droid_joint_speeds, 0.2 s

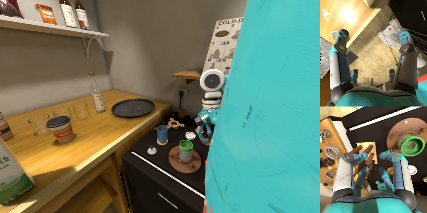R joints -32 41 16 135 54 -115 73, 119 -438 170, -23 7 -97, 47 -87 -17, 40, tips 0 -27 123, 27 0 123, 0 26 123, -27 0 123. L joints 91 38 -66 86 -84 99 -23, 476 103 428, 0 0 -100, 0 -100 0, 126, tips 0 73 123, 73 0 123, 0 -73 123, -73 0 123. Torso joints 667. Base. Head -58 25. Camera 123 -78 444, 48 -77 -42, -85 -53 0

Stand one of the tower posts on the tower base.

[0.00, 0.00, 0.00, 0.00, 0.00, 0.00, 0.00, 0.68, 0.000, 0.000, 0.000, 0.000, 0.000, 0.000, 0.000, 0.000, 0.000, 0.000, 0.000, 0.000, 0.00, 0.00, 0.00, 0.00, 0.00, 0.00, 0.00, 0.00, 0.000, 0.000, 0.000, 0.000, 0.000, 0.000, 0.000, 0.000, 0.000, 0.000, 0.000, 0.000, 0.000, -0.253, 0.000, 0.00, 0.00, 0.00]
